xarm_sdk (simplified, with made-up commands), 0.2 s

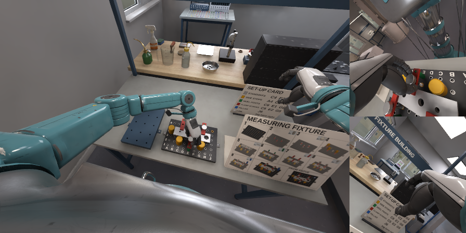R 502 -269 384, 56 0 -83, 83 0 56, 65, tips 15 6 125, 24 87 125, 7 87 126. L 381 5 99, 0 1 -100, 70 71 1, 34, tips 15 -22 125, 24 -71 126, 7 -71 125. Base. Head 14 53. Camera 97 18 660, 58 15 -80, 25 -97 0
right.set_servo_cartesian([501.8, -268.6, 384.2, 145.8, 0.1, 90.0])
right.set_gripper_position(579)
right.move_thumb(15.0, 6.3, 124.6)
right.move_index(24.2, 86.5, 125.5)
right.move_middle(6.6, 86.9, 125.6)
left.set_servo_cartesian([381.2, 4.6, 99.1, 179.4, -0.4, 135.2])
left.set_gripper_position(298)
left.move_thumb(15.5, -22.0, 124.9)
left.move_index(24.4, -70.6, 125.6)
left.move_middle(6.8, -70.8, 125.3)
base.move(0.0, 0.0, 0.0)
head.move(14.3, 53.5)

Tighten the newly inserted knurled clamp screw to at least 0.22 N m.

right.set_servo_cartesian([501.5, -268.9, 384.4, 145.8, 0.1, 89.9])
right.set_gripper_position(584)
right.move_thumb(15.1, 6.4, 124.6)
right.move_index(24.2, 86.3, 125.5)
right.move_middle(6.6, 87.1, 125.6)
left.set_servo_cartesian([380.8, 5.0, 99.4, 179.7, 0.0, 163.3])
left.set_gripper_position(294)
left.move_thumb(15.4, -22.2, 124.9)
left.move_index(23.4, -70.5, 125.6)
left.move_middle(6.8, -70.1, 125.3)
